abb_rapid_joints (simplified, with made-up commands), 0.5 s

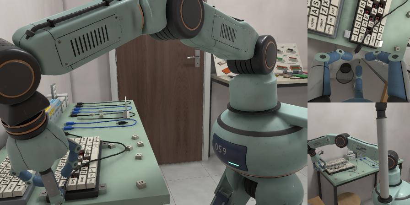R joints -15 61 42 -18 89 -128, 594 87 912, -23 -34 -91, -83 55 0, 33, tips 0 -25 133, 21 12 132, -21 13 133. Torso joints 275. Base. Camera 646 564 1173, -48 -85 -23, -87 49 -2
MoveAbsJ [-14.6,60.6,41.8,-17.8,89.0,-128.3], v10, fine, tool0;
g_MoveTo 33.0;
Set_thumb [0.0,-24.6,132.8];
Set_index [20.9,12.3,132.5];
Set_middle [-21.3,12.5,132.8];
Set_torso [274.9];
Set_base [0.0,0.0,0.0];

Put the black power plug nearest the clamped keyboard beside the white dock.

MoveAbsJ [-18.0,65.6,41.2,-29.6,90.9,-124.7], v100, fine, tool0;
g_MoveTo 27.5;
Set_thumb [0.0,-23.2,132.4];
Set_index [19.5,11.5,132.2];
Set_middle [-20.2,11.7,132.0];
Set_base [0.0,0.1,0.0];
